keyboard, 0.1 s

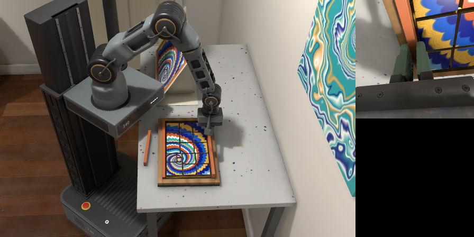R 141 1132 1043, 0 100 -2, -100 0 -3, 10. Base. Camera 2007, 1 71 70, 100 -1 0

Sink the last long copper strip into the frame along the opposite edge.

> w1 x10
